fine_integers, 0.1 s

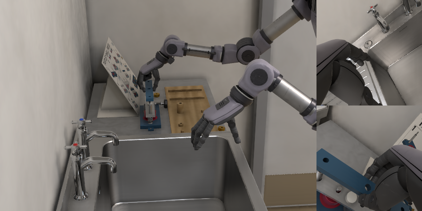R 692 -370 143, 2 1 -100, 100 0 2, 26, tips 15 26 124, 22 67 126, 5 67 125, -12 43 56, -28 40 51. L 520 425 293, 0 0 -100, -100 0 0, 96, tips 15 12 123, 26 -105 124, 5 -106 125, -16 -106 122, -40 -102 103. Base. Camera 715 1608 923, -3 -92 -40, -100 4 -3
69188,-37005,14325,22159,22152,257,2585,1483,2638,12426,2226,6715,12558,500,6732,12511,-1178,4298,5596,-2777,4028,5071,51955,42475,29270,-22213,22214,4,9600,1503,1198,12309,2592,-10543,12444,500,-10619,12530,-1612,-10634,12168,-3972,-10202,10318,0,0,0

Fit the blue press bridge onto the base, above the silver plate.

69262,-36937,13925,22146,22144,269,1103,1885,5896,11123,2029,4842,11953,500,5063,11825,-1170,4307,5598,-2756,4035,5064,51984,42454,29276,-22205,22210,1,9600,1500,1195,12310,2592,-10541,12444,500,-10617,12531,-1612,-10633,12168,-3972,-10201,10319,1,0,0
